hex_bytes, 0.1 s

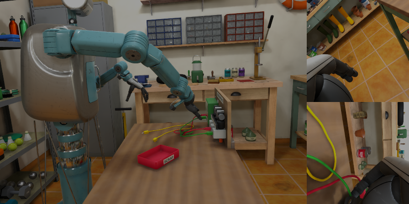R 210 319 1158, 63 78 -3, -4 6 100, 0, tips 21 41 123, 18 55 125, 6 45 64. L -119 283 1499, -10 99 -1, -99 -10 -4, 96, tips 15 12 123, 21 -106 124, 4 -106 125. Base. Camera 371, -1 20 98, 100 6 0

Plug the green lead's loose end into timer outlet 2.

81480F7DD800800800FE7800800800800800800800800800800800800800800800000800800800800800800800800800805800800
